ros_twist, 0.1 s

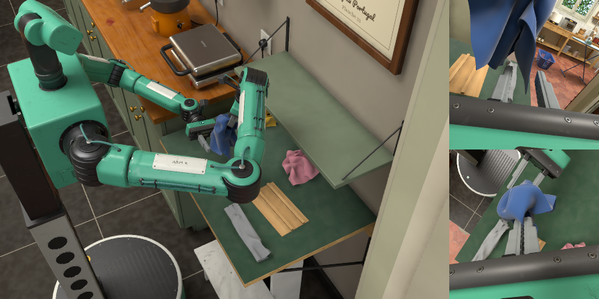R 549 -123 328, -27 26 -93, 71 71 -1, 3. L 491 -79 197, -1 -100 -6, -98 0 21, 34. Base. Camera 25 -1251 1504, 28 63 -72, 89 -45 -5

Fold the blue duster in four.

right_twist: {linear: {x: 0.000, y: 0.000, z: 0.000}, angular: {x: 0.00, y: 0.00, z: 0.00}}
right_gripper: {position: 0.001}
left_twist: {linear: {x: -0.003, y: -0.012, z: -0.013}, angular: {x: 0.00, y: 0.00, z: 0.00}}
left_gripper: {position: 0.031}
cmd_vel: {linear: {x: 0.000, y: 0.000}, angular: {z: 0.00}}
